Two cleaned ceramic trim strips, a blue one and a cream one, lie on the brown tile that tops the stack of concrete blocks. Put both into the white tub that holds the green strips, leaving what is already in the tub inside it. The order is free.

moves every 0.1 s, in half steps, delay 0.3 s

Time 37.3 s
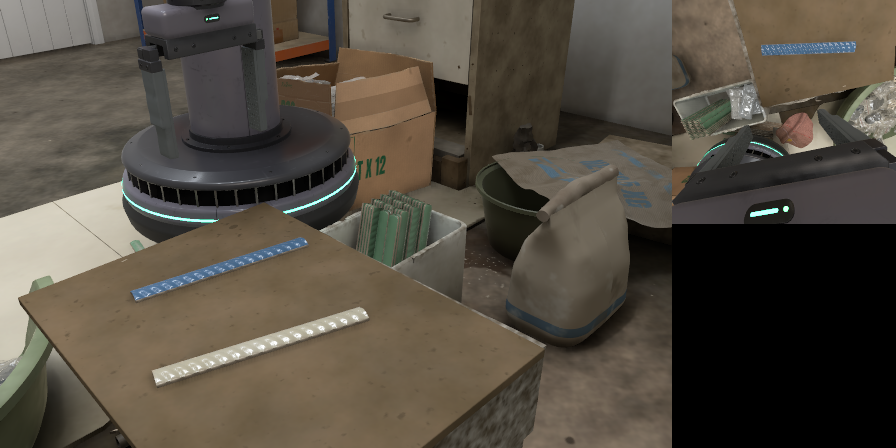C528 R463563424500600500426500433110e463415432

hold
R500506500
R500518500e500518500
R500528500e500528500
R500528500e500528500
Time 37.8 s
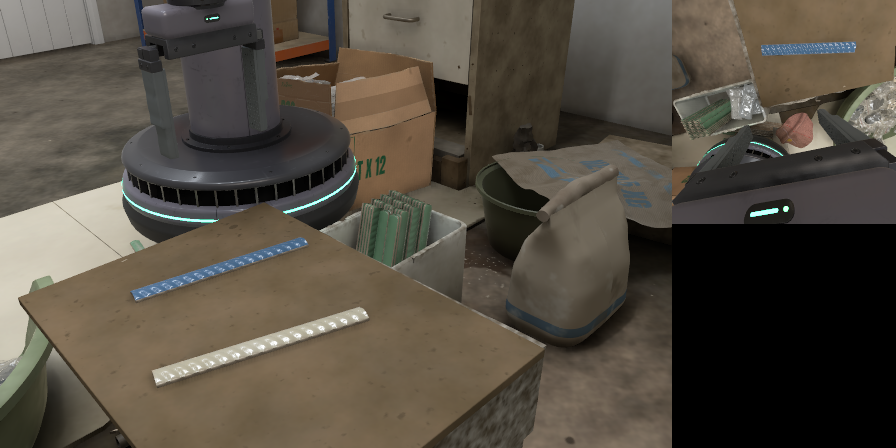C528 R463563424500600500425500433110e463415432

R500518500e500518500
hold
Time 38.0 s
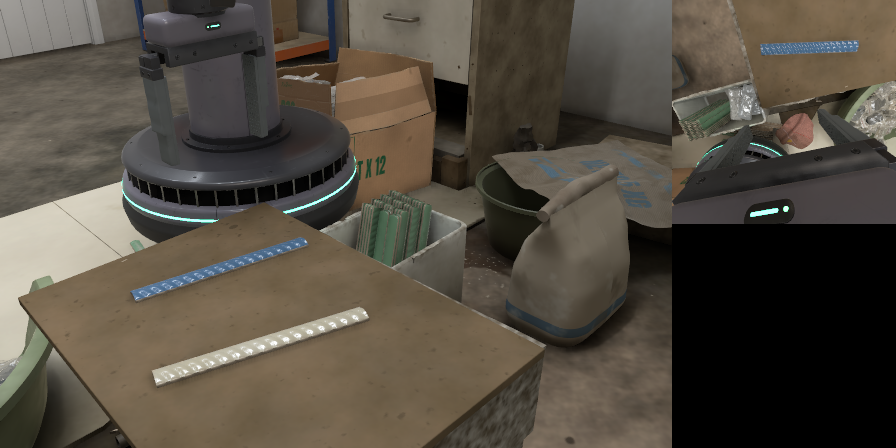C528 R463566424500600500425500433110e463417432

R500500500
hold
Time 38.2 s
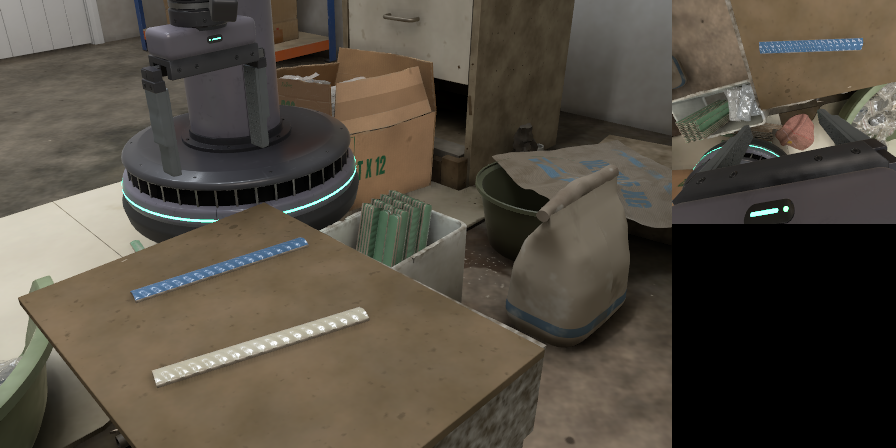C528 R463568424500600500425500433110e463420432

hold
R505502491496496501460
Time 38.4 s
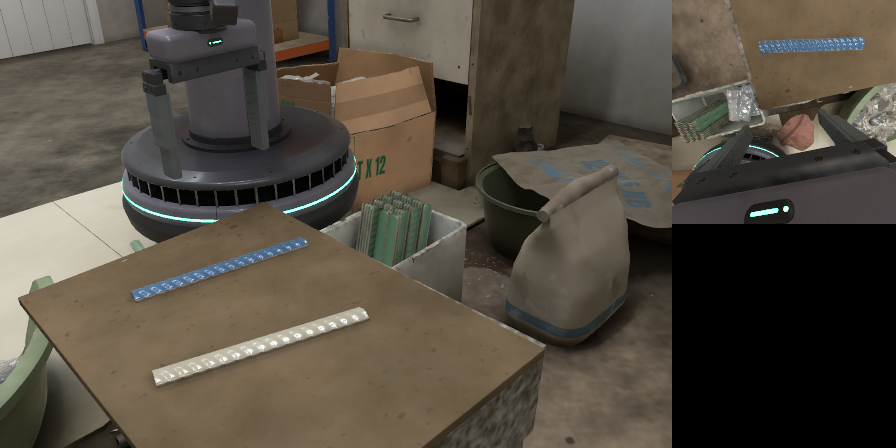C528 R463569424500600500425500433110e463421432

R514506479492492499460
R524510466483492498460
R533510457478494497500
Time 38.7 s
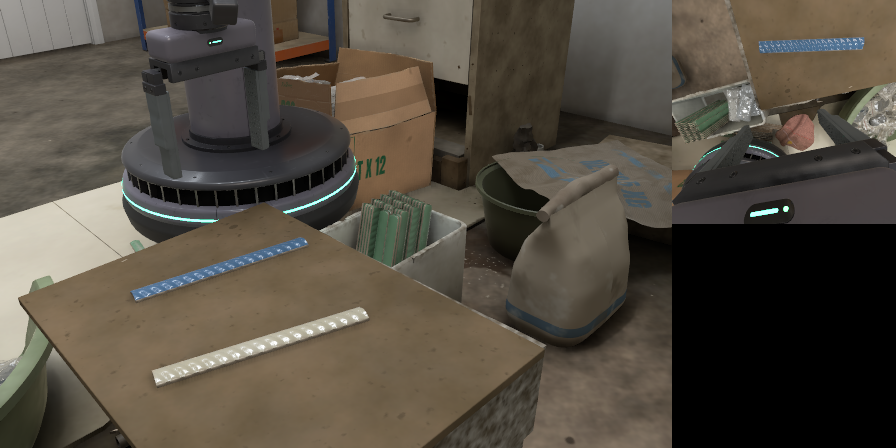C528 R463569424500600500425500433110e463421432

R533510452476506496460
R531512451475518491464
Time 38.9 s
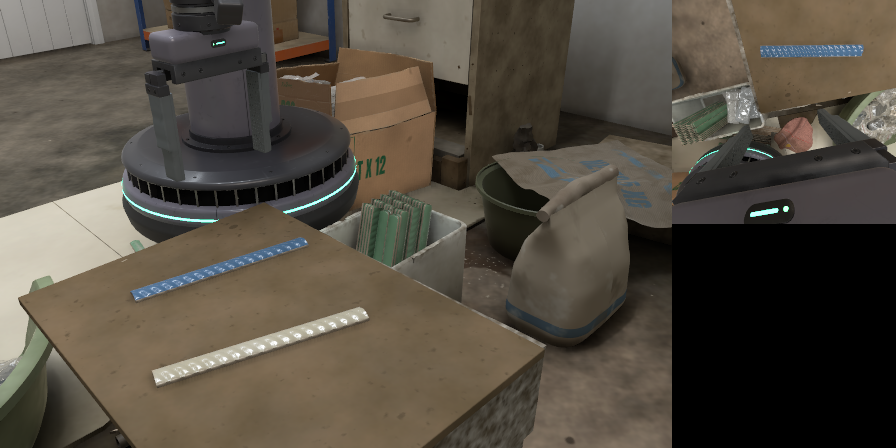C528 R465569422500600497427498431110e464422433

R529510455477526490500
R527508456480530487500
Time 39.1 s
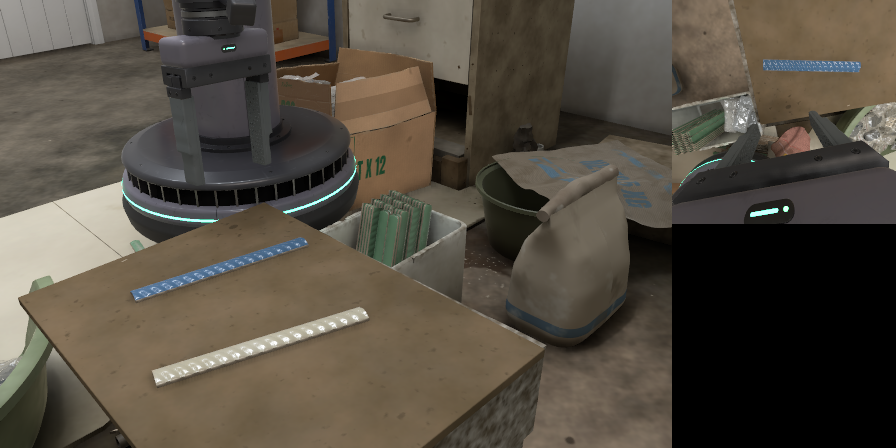C528 R468570417501599489429493430072e466423433

R525510458479530486500
R525508458478528484500
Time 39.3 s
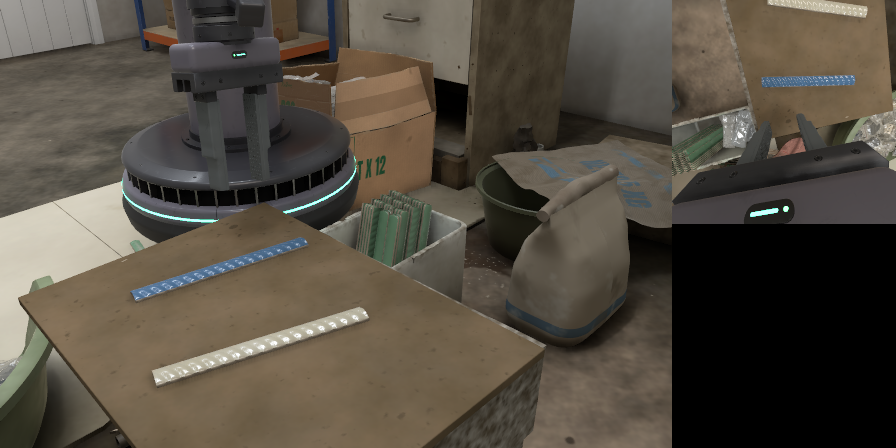C528 R471572412503598480424489436036e468426434

R525508460479528483500
R525508460481528482500
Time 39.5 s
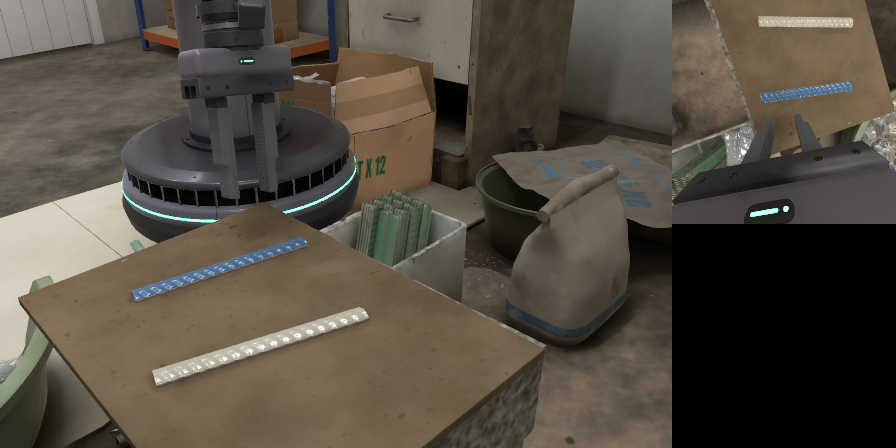C528 R474573407504596473417488445036e470428435

R523508462481526482500
R522508466481522482500
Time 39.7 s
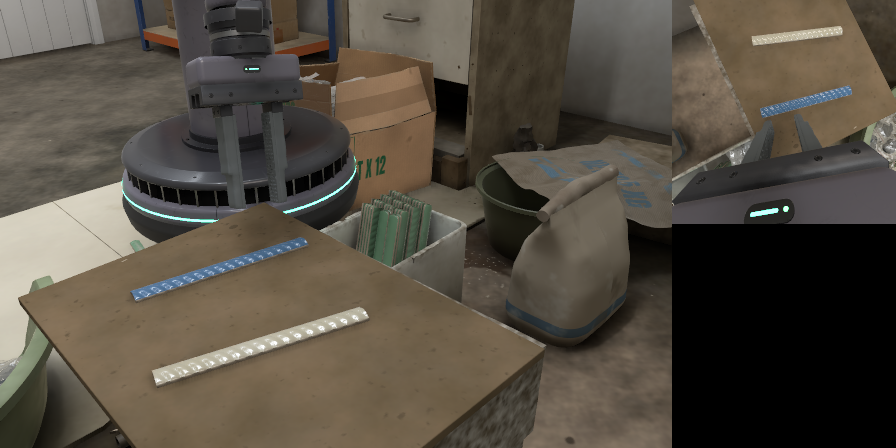C528 R477574402506593465411489456036e472431436

R516504475485516487500
R511502484490512490500
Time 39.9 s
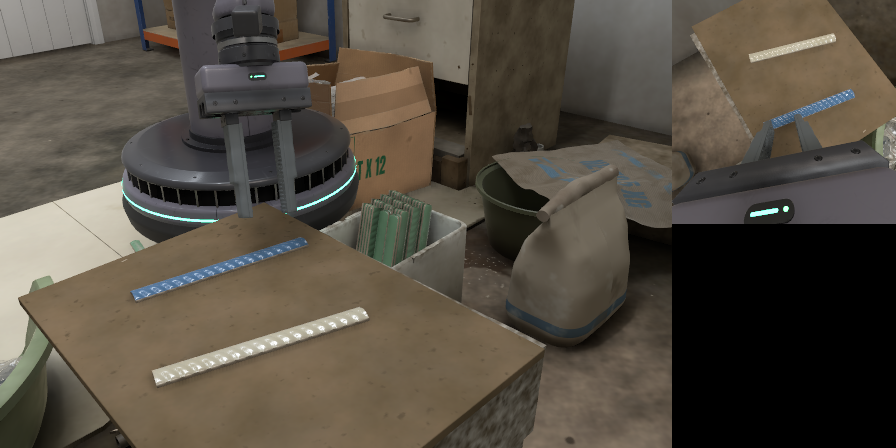C528 R480575398508590458406492466036e473434437

hold
hold
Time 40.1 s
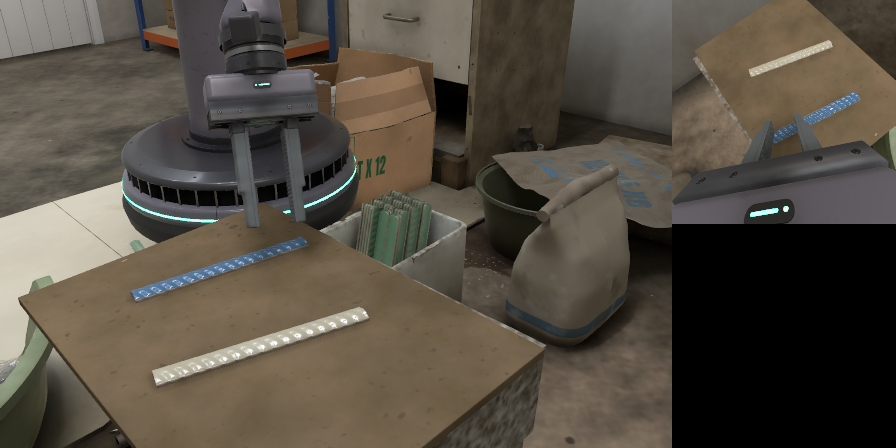C528 R482576394510587451403497475036e473438439

R500500500
hold
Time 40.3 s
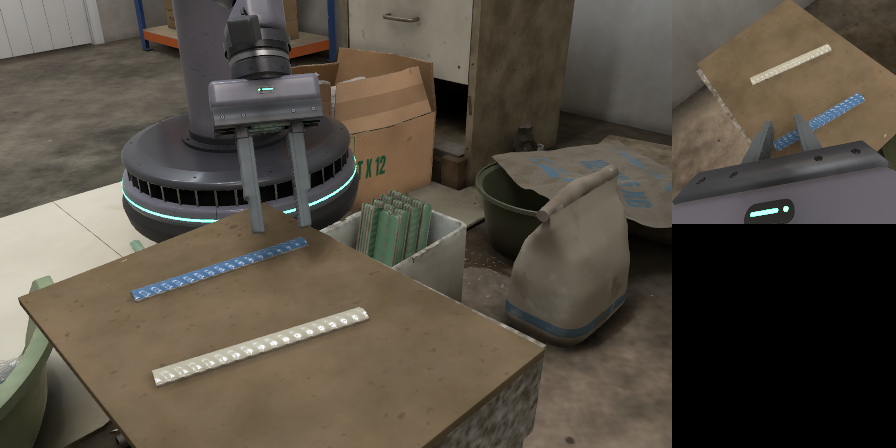C528 R484576392510584447402499480036e474439440

R499502498499500498464
R500504497
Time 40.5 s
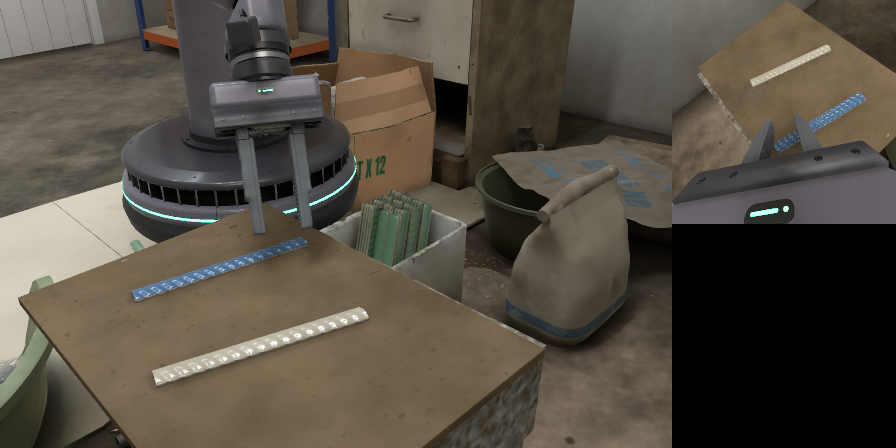C528 R484576392511584447402500480036e474440440

R500508497
R499510496
R499510496
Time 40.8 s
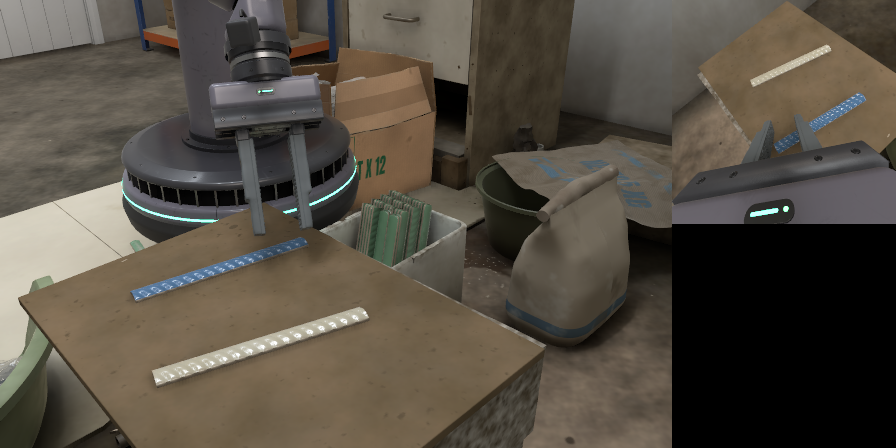C528 R484576392511584446402500480036e474440440

R502510496
R502510496
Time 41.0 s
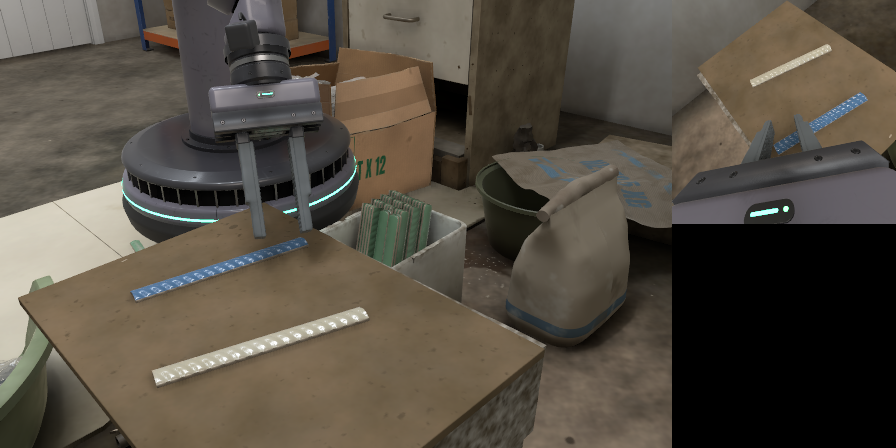C528 R484577391511584446402500480026e474441440

R500510497
R499510498
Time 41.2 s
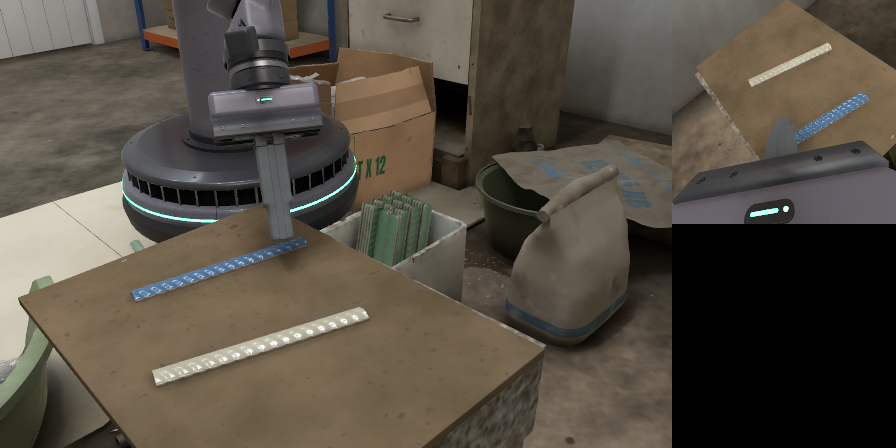C528 R484578391511584446402500480000e473442441

R500510500
R500510500
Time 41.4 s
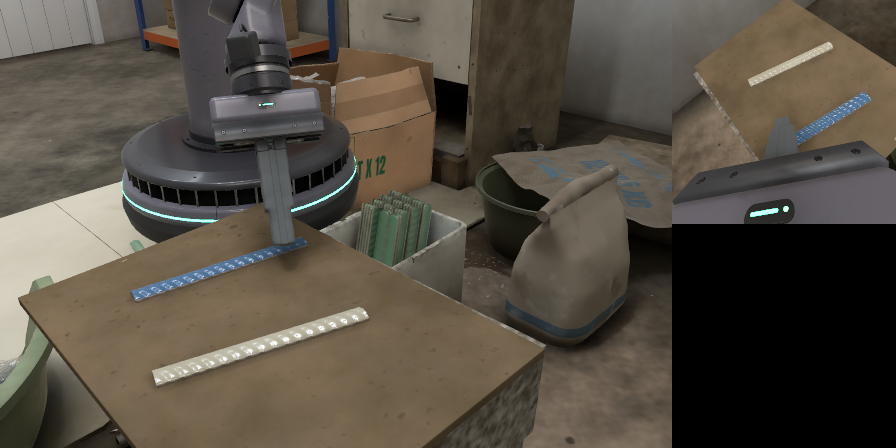C528 R484579390511584446402500480000e473444441

R500510500
R500508500
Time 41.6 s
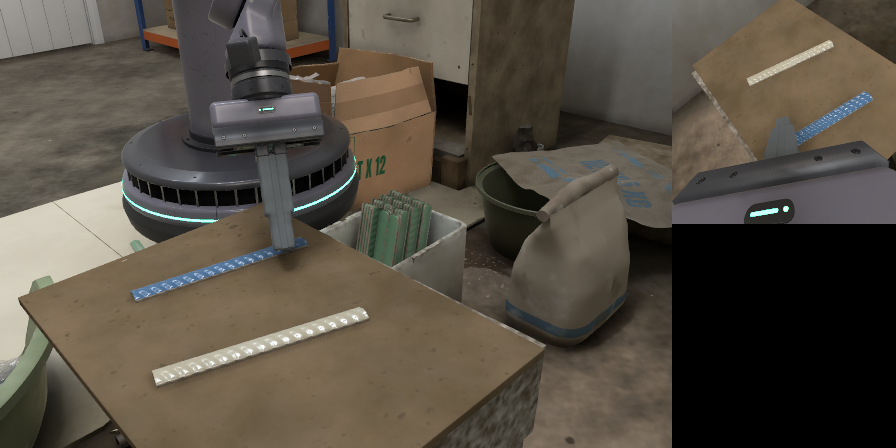C528 R484580390511584446402500480000e473445442

R500508500
R500510500
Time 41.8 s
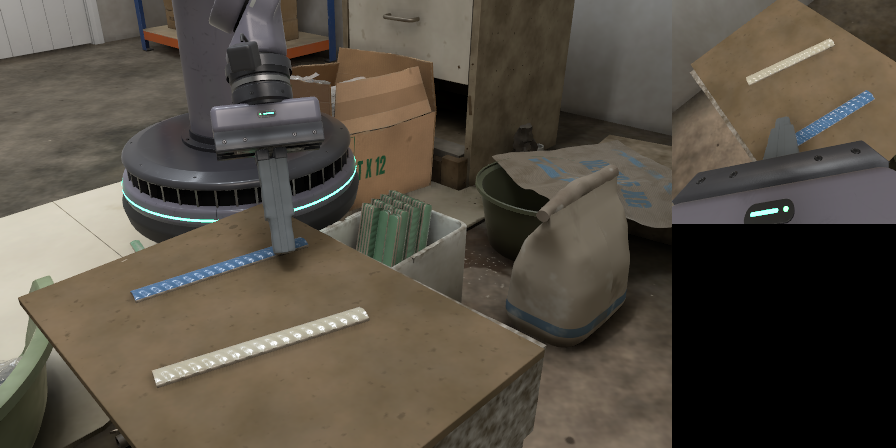C528 R484582390511584446402500480000e473446443

R500510500
R498512501
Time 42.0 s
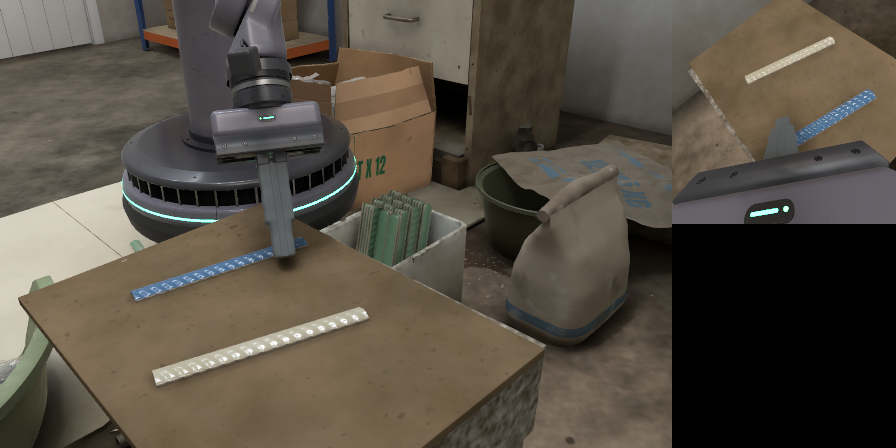C528 R484583390511584446402500480000e473448443

R500500500
hold
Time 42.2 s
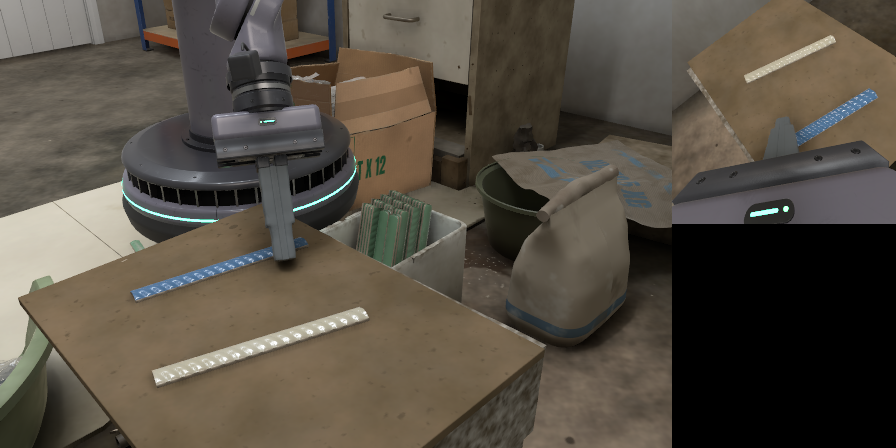C528 R484583390511583446402500480000e473449444

hold
hold
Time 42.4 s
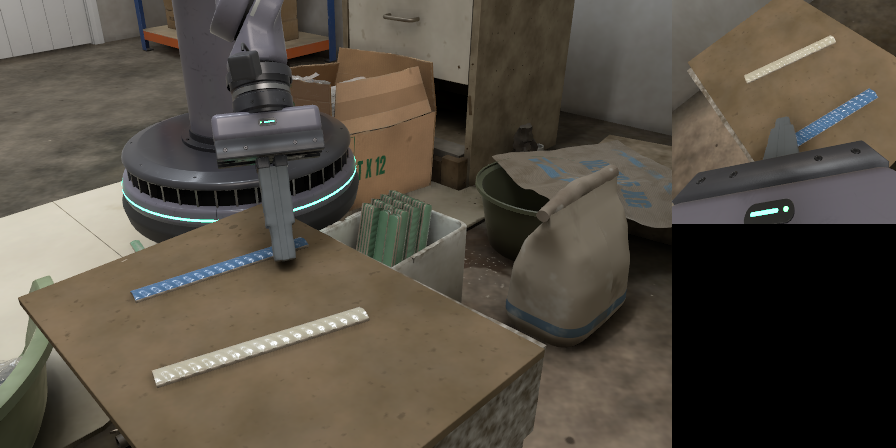C528 R484583390511583446402500480000e473449444

hold
hold
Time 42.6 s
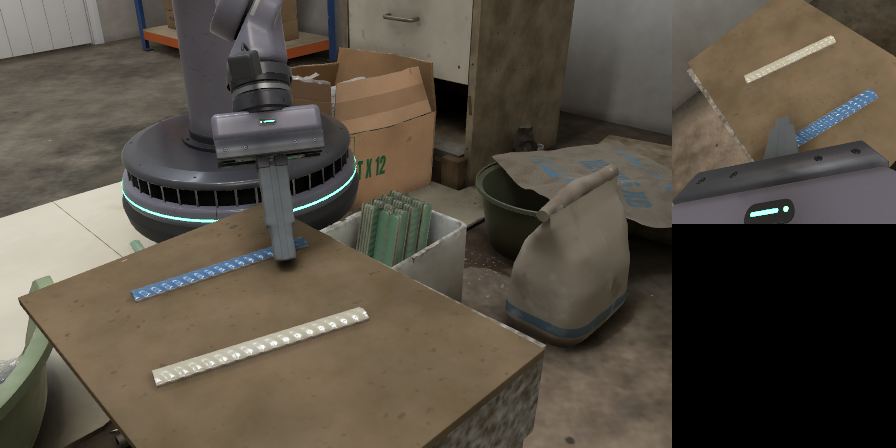C528 R484583390511584446402500480000e473448444

R495500509
R489498519498502501500
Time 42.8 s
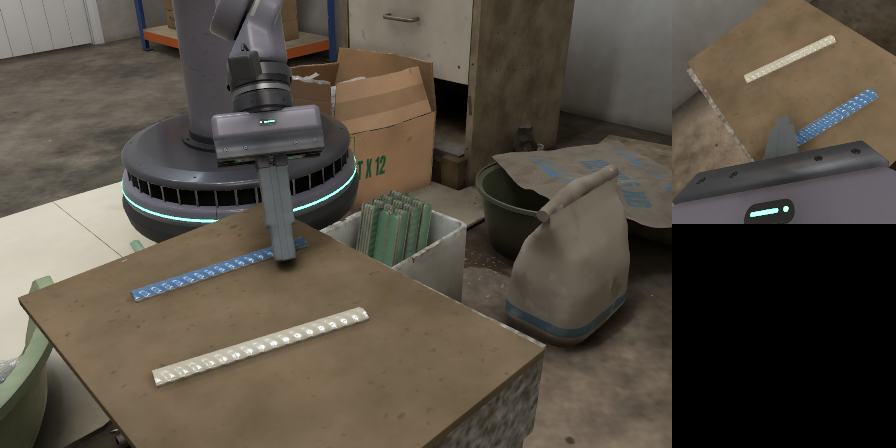C528 R484583390511584446402500480000e473449444

R482498532497504500500
R475500542497504500500
R467500546497506500500
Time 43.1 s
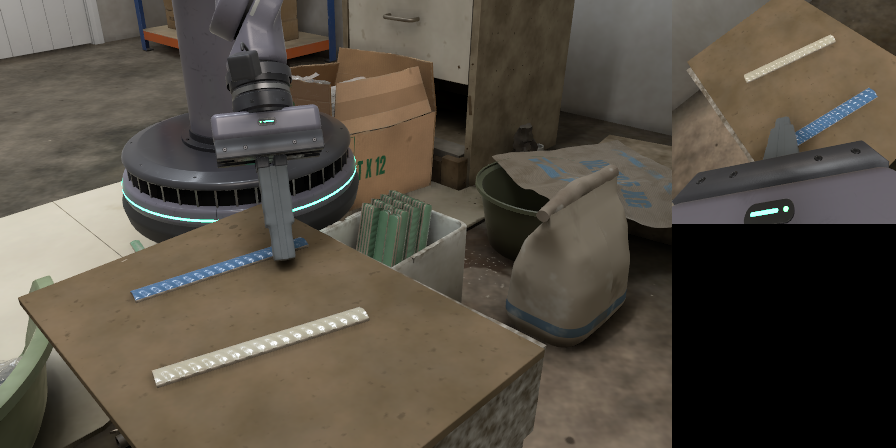C528 R483583391511584446402500480000e472448444

R463500547497508500500
R460500543498508501500
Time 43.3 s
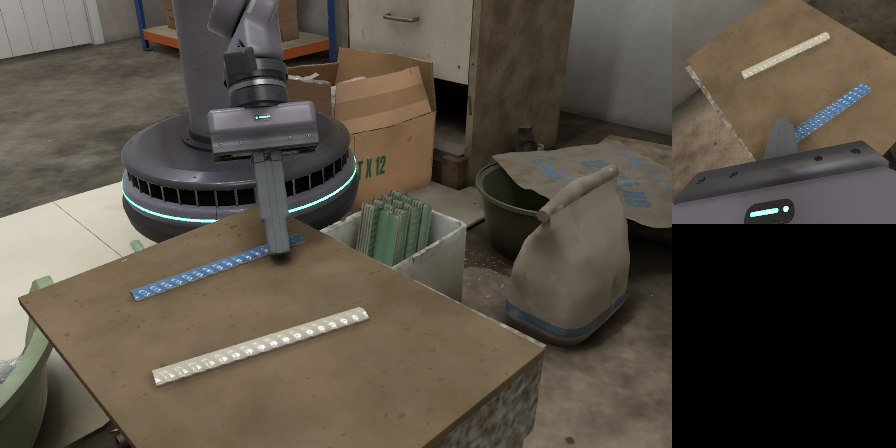C528 R481583394510583445402500482000e472447443

R458500540500508500500
R460500531500510500500
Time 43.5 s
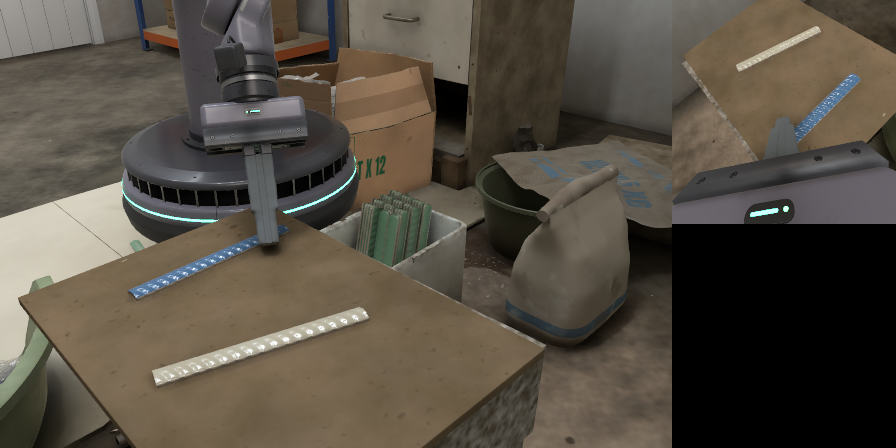C528 R478583399509582444401500484000e471447443

R467496520501514502500
R480488510501522502500
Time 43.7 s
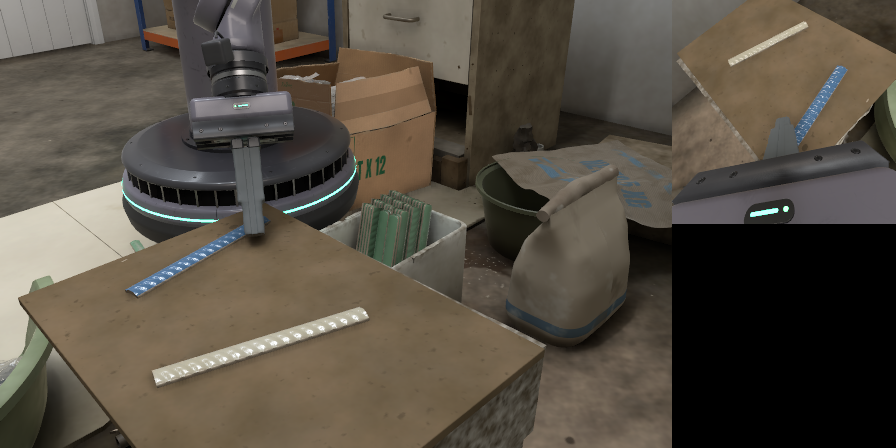C528 R473583404508582443401500487000e468447442

R492482503501530502500
R502480503502536503500
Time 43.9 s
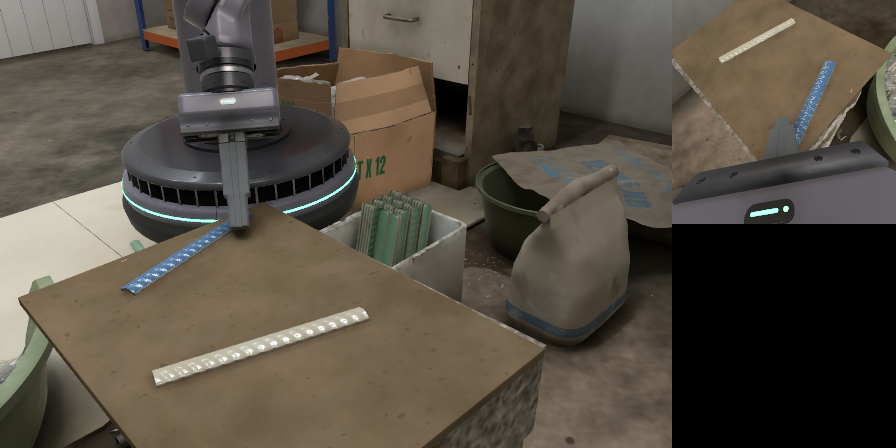C528 R469583408506582443400500490000e465447442

R508480507501538502500
R511484514500540500500
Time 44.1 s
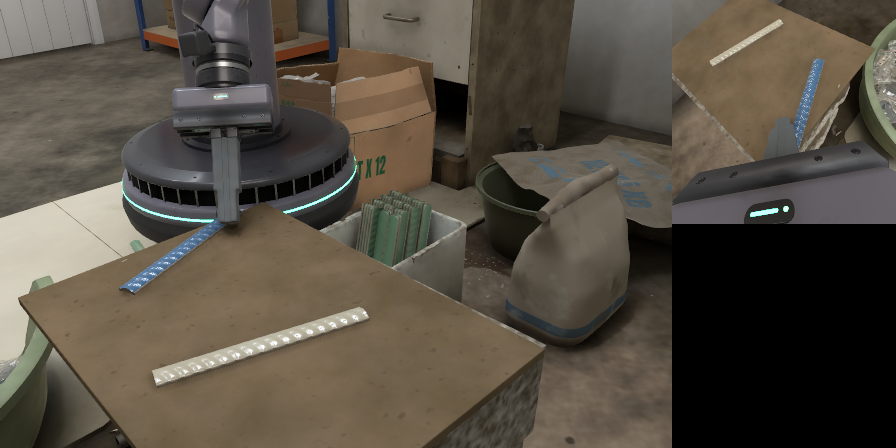C528 R466581409501582443400500498000e466446441

R514486515498538501500
R511490514498530501500
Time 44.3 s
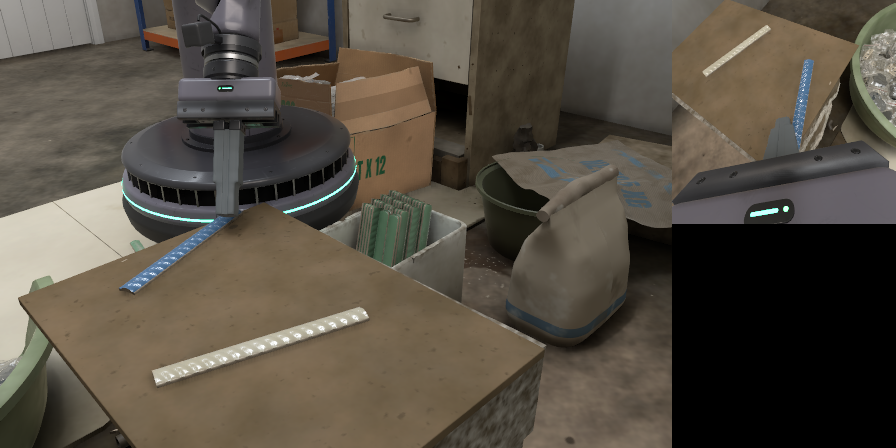C528 R466579410493583444401499511000e473443441

R509494511497520500500
R506498505498510501500
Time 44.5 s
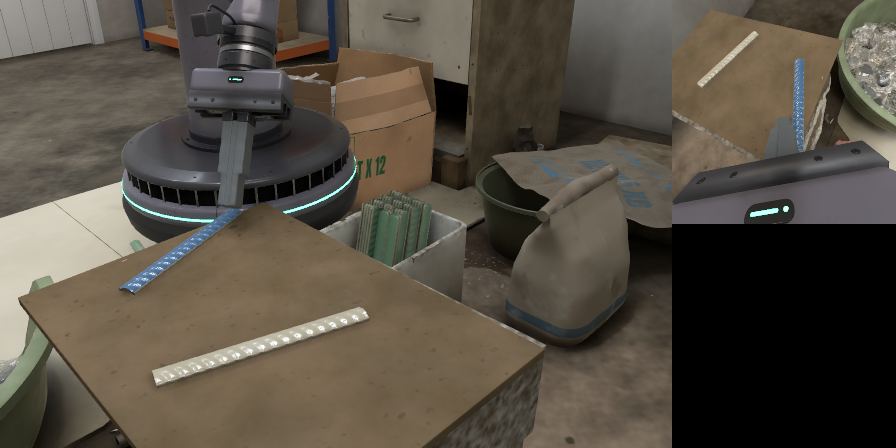C528 R468577411485583446403500526000e480441442

hold
R500500500500500500500
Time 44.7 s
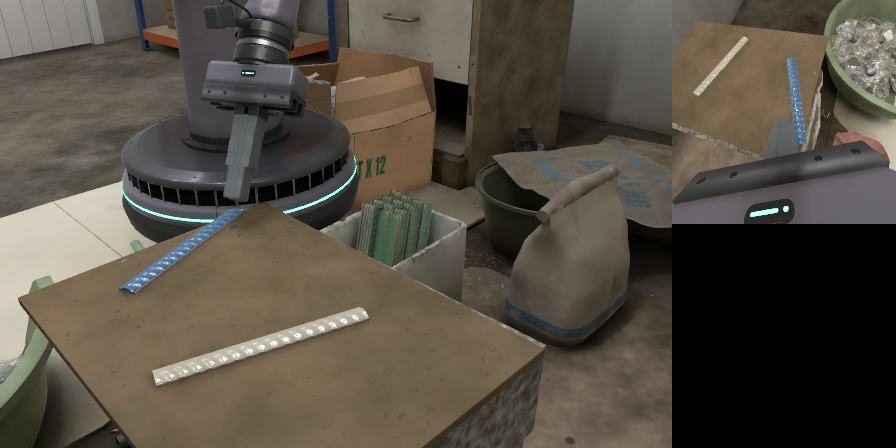C528 R469576413478582447407500538000e486440443

hold
hold
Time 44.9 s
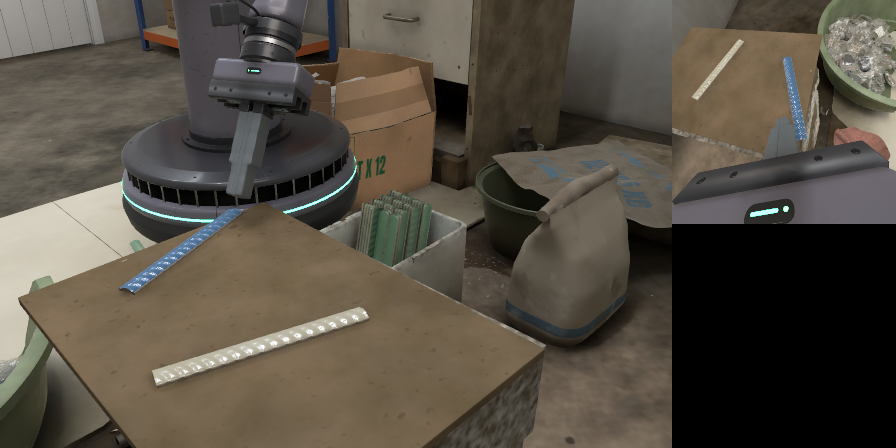C528 R469576414476582448409500542000e488440444

hold
hold
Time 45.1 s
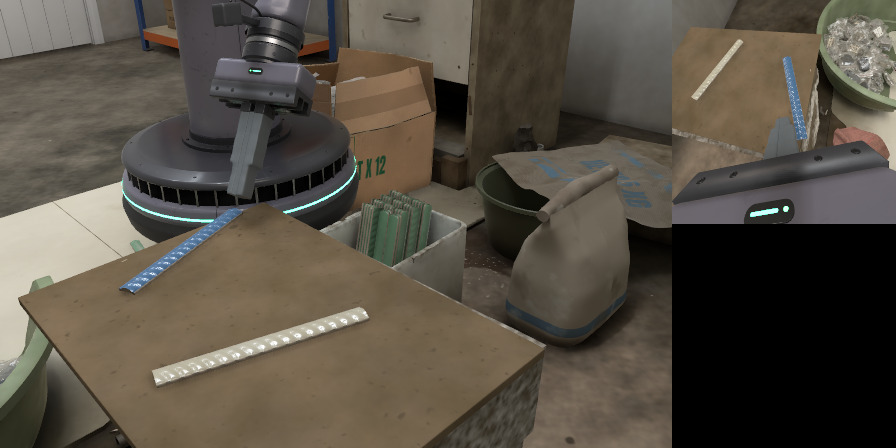C528 R469576414476582448409500542000e488440444

R500500500500500500536
hold
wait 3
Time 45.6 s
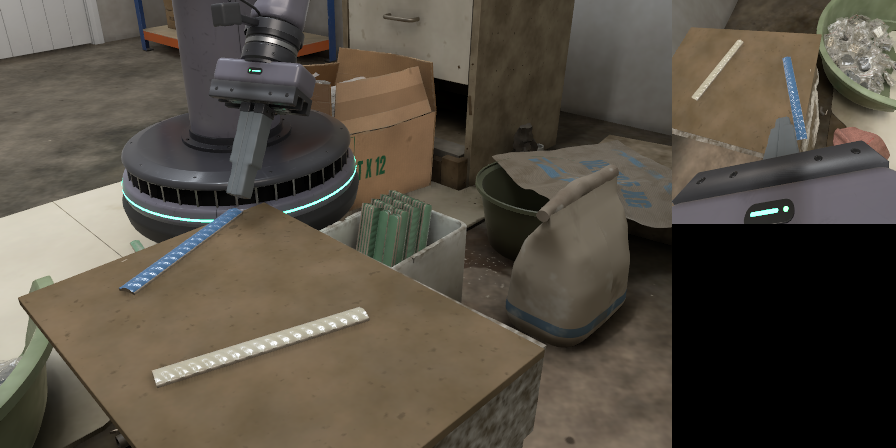C528 R469576414476582448409500542000e488440444

hold
hold
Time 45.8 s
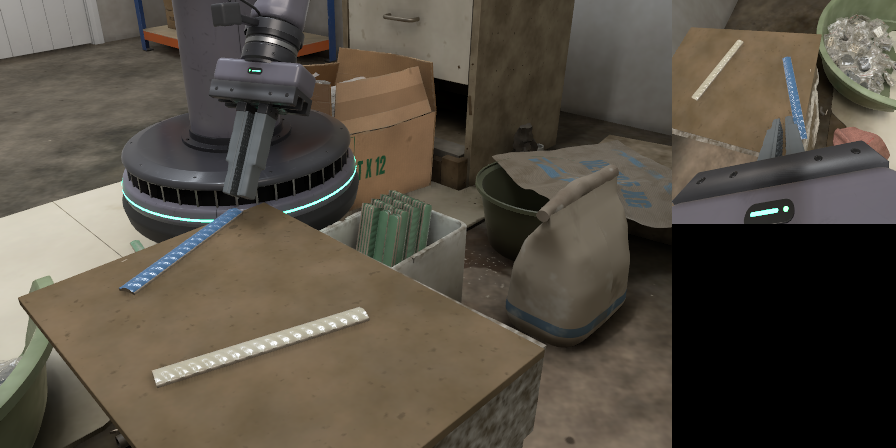C528 R469576414476582448409500542019e488440444

hold
R496502501
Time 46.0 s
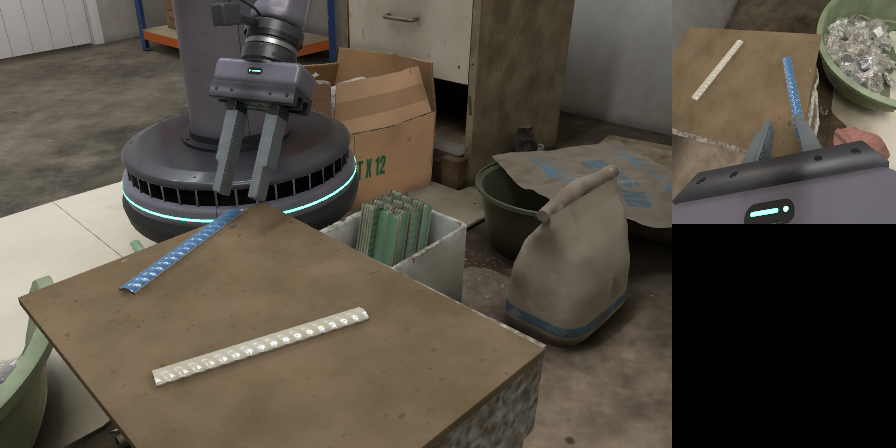C528 R469576414476582448409500542036e488440444

R489508506498502501500
R483516511496504501500
R477522516494506502500
R477522513495504504500
